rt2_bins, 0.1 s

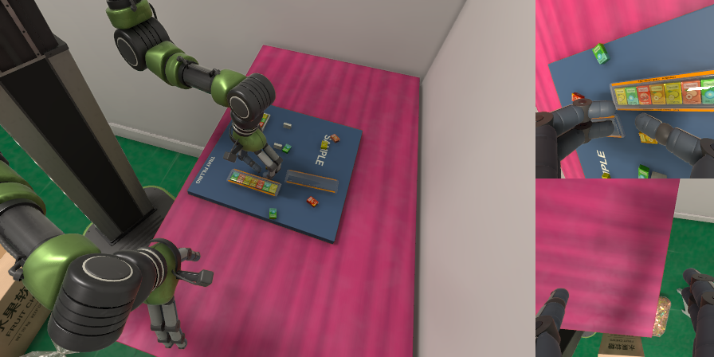R 646 -95 149, 15 7 -99, 58 -81 3, 126, tips 0 -75 146, 12 74 147, -12 74 147. L 544 244 75, 45 4 -89, -89 -3 -45, 20, tips 0 19 129, 12 -18 130, -12 -18 131. Base. Camera 833 -123 716, -35 46 -82, 76 65 4

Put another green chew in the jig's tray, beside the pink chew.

0 128 128 128 128 128 128 0 128 128 128 128 128 128 128 128 128 140 119 125 120 146 152 215 128 128 128 128 128 128 128 128 128 128 128 128
